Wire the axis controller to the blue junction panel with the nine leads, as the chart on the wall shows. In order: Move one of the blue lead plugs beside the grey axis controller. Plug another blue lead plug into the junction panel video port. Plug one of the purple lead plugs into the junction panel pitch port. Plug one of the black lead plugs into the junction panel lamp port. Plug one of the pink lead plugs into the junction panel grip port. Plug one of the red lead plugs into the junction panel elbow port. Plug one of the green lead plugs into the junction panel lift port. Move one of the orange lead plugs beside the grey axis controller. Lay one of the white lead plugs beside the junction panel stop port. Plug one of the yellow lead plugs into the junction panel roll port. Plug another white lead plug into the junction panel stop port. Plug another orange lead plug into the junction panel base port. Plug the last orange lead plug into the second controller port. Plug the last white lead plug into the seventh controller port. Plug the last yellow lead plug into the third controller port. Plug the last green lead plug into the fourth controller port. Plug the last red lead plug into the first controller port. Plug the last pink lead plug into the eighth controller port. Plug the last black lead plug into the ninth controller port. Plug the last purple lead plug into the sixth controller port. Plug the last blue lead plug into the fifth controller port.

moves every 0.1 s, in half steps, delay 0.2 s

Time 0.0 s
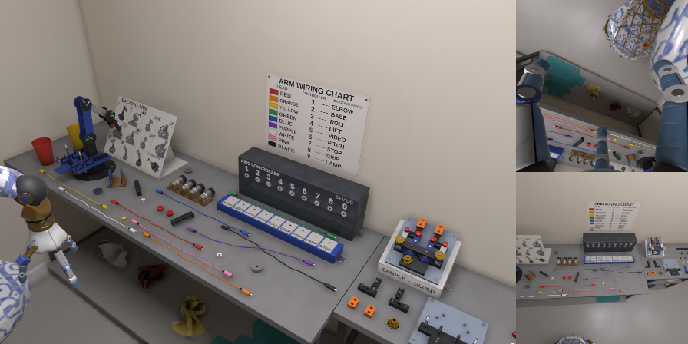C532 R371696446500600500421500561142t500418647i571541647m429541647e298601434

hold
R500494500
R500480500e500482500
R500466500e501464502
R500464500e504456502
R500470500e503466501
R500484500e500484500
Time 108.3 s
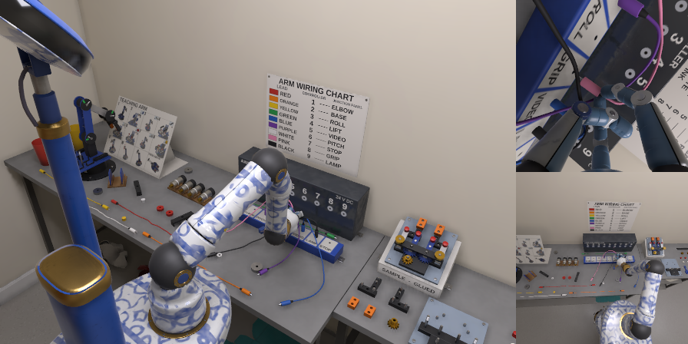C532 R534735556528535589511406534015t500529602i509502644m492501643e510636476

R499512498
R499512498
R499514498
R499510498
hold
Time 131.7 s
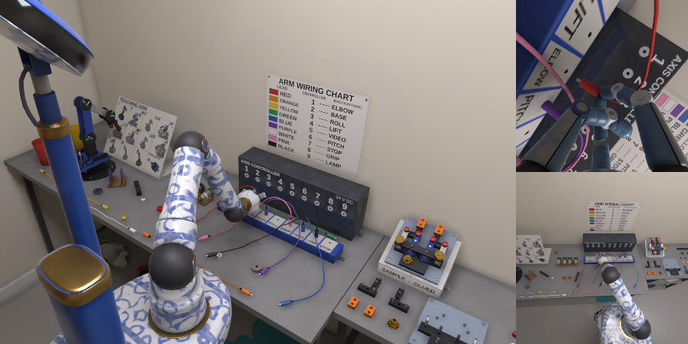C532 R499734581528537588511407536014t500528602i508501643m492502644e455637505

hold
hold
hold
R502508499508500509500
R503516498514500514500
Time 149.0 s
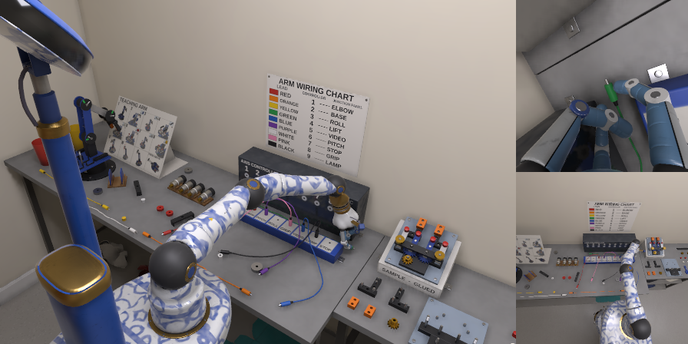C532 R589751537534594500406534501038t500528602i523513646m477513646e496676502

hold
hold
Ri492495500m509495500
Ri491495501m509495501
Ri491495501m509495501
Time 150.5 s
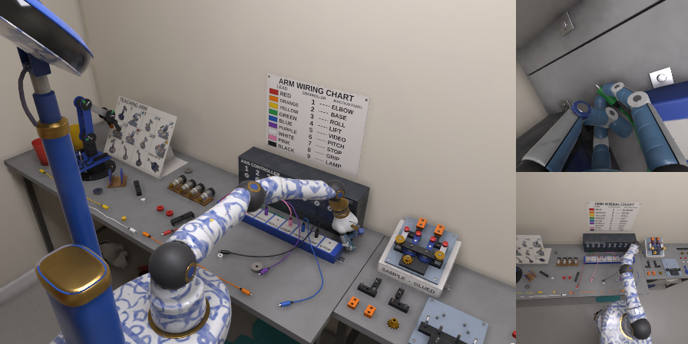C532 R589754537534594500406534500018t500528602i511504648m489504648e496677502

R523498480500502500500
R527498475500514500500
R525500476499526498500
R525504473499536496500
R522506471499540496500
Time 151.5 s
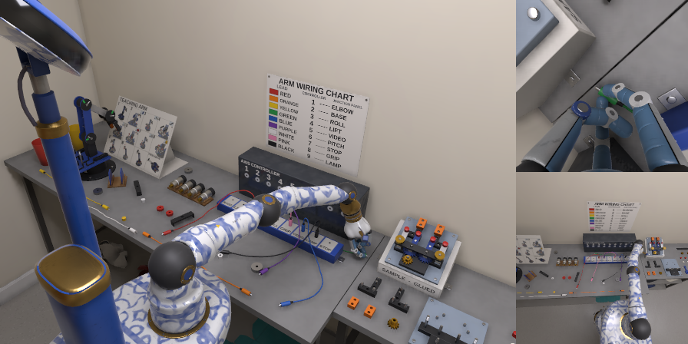C532 R599754525535593486414537535018t500528602i510504647m490506647e509684492

R501508497i493506497m507498496
Ri491507499m509499497
Rt500500501i490508500m512500498
Ri507504500m493504500
Ri510504499m491504499
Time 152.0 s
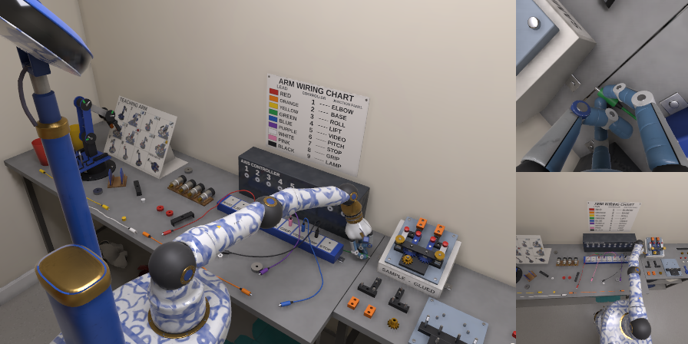C532 R599754525535593485415538536018t500528601i510505646m489505647e509684492

Ri510504499m490504499
Ri510504498m491505498
Rt500500499i508505499m491505500
Ri501502500m495505501
Ri497499501m500503503
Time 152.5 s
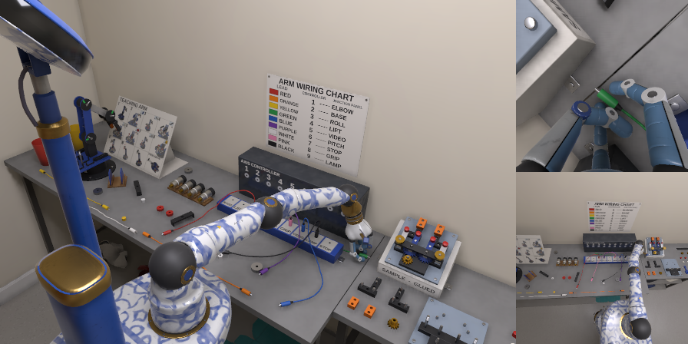C532 R599755525535593485414538536035t500528602i522510644m478509644e509684492

Ri494498502m509499503
Ri494498501m511498502
Rt500500501i497499500m511499501
Ri500499499m510499499
Rm505500500
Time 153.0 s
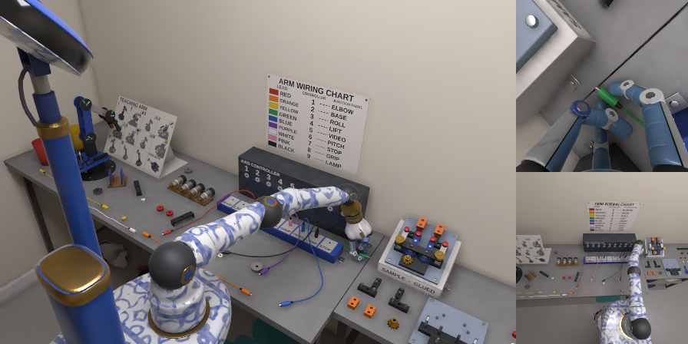C532 R599755525535593486414538536027t500528601i517509646m485507646e509684492

Ri501500500m497502500
Rm489503499
R500500500i500501500m489501498
R495486503m488501498
R487468509500502500500m496501500
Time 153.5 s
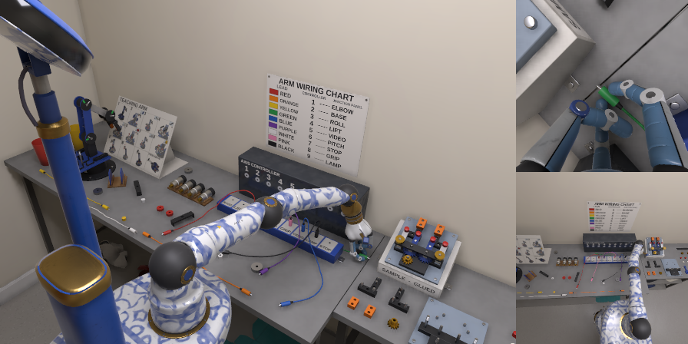C532 R599755525535593485414538536029t500528602i518508645m483507645e509684492

R472466519i499501501m502502502
R459474525500502500500i499500501m505502502
R465486519m505501502
R484494508
hold
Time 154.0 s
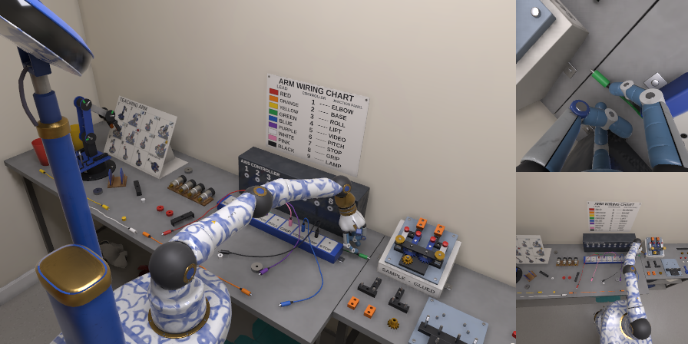C532 R592748529534593485415537537030t500528602i517510646m482510646e500679500

hold
Ri496498501m503499500
Rm504498500
hold
hold
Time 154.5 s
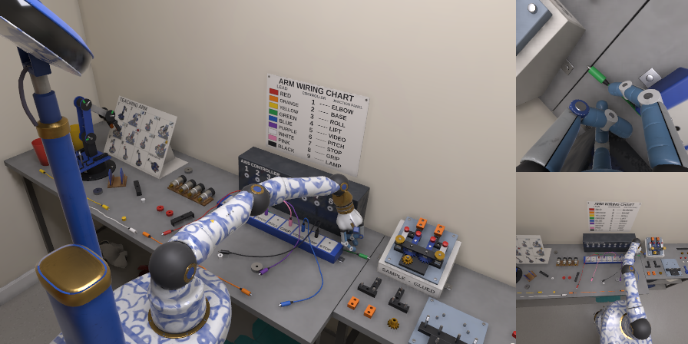C532 R592748530534593485415537537026t500528602i515508647m485509647e500679500

hold
hold
hold
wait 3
R505514489497496492500
R508530480496494486500
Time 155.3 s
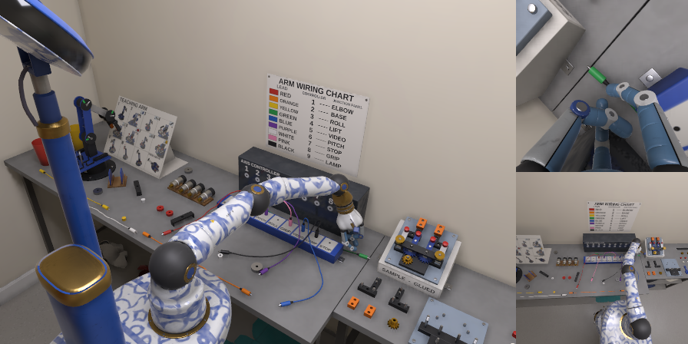C532 R592748530534593485415537537023t500528602i513507647m487508647e500679500

R507532486496496491500
R506528494
R503518498
hold
Ri501502500m498502500
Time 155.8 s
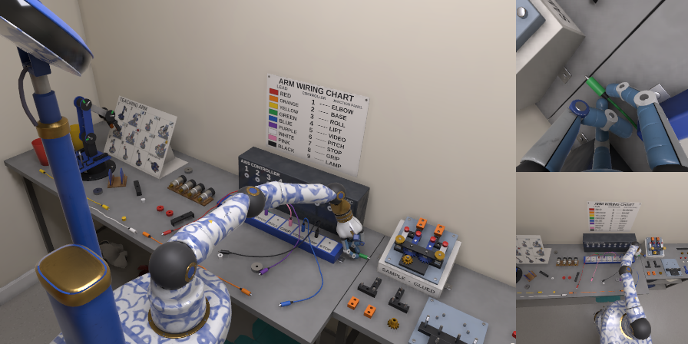C532 R594755527541590484416544533022t500528602i513507647m488507646e497683501

Ri502504500m498503501
Ri502506500m497505501
R500504500i503507501m497506502
R500506500i503507503m496506503
Ri503506504m496506504
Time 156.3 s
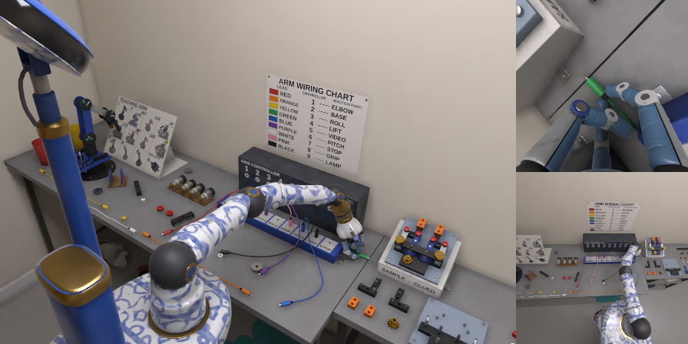C532 R594755526541590484417544533023t500528602i513508645m487507646e497683501

hold
Rt500500499i501498501m499500501
Ri501498501
Rt500500501i492493498m508495497
Rt500500501i481490488m517491489
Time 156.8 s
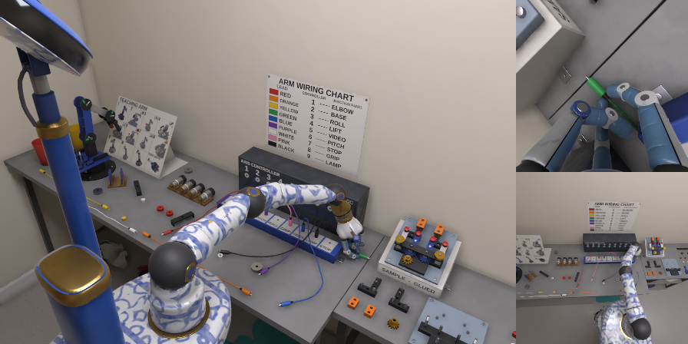C532 R594755527541590484417544533022t500528602i513507646m488507647e497683501

Ri483492489m515492490
Ri487497491m513496492
Ri488501494m512500494
Rt500500499m512500494
Rt500500498
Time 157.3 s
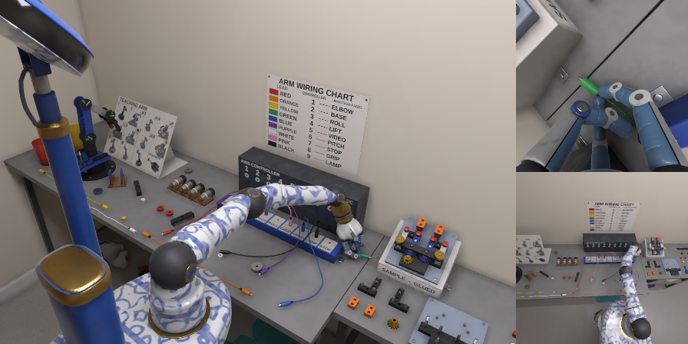C532 R594756527541590484417544533014t500528602i508499643m491500643e497683501

Rt500500499
hold
hold
R500482500
R500464500
R499458498
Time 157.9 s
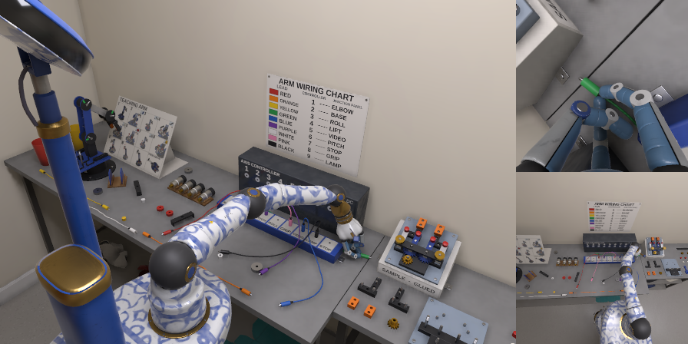C532 R594754527541590484416544533015t500528601i508500643m491501643e497682502

R500462500
R500478500
R500492500
hold
hold
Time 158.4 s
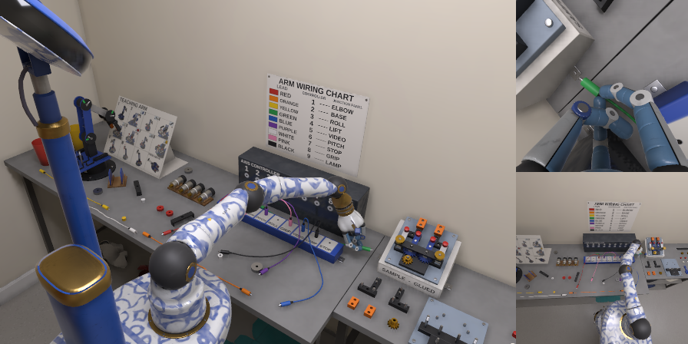C532 R594747527541590484416544533014t500528601i508500643m491501643e495678502

R505484497
R511462495
R520426494502500499500
R528394491504500495500
R529378490508500490500
R529374490512500485500
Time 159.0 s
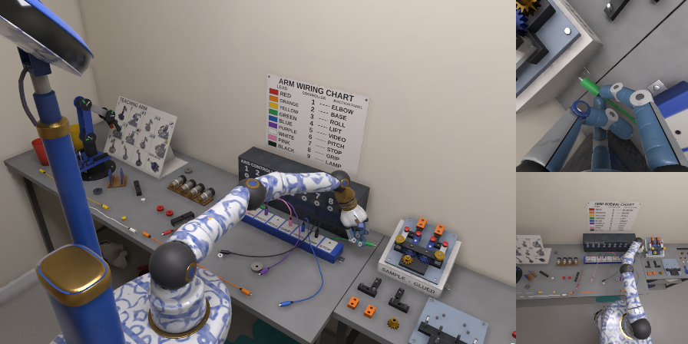C532 R597735526542590485417544534015t500528601i508500643m491501643e498670501

R524374493515500483500
R517374496515498480500
R514374500516492477500
R511378502518488476500
R503390505518486473500
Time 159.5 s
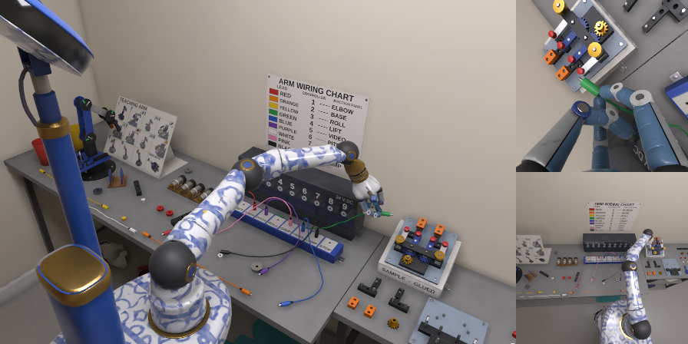C532 R604700524555583497424552539015t500528601i508500643m491501643e491651500

R491402511516484470500
R477416520513482472500
R468428524510482476500
R466434525504484481500
R466436528500484486500
